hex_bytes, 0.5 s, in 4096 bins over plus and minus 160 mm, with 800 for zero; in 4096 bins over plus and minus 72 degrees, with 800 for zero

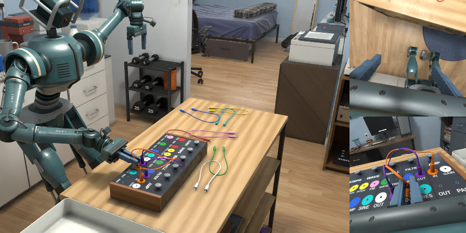R -139 730 1234, 88 24 -41, -42 0 -91, 11. L -181 469 1867, 0 100 0, -45 0 -89, 110. Base. Camera 1621, 0 41 91, 100 -1 0

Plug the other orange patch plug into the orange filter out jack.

8637EE8467FD5AA7FBFF1800800800800800800000800800800
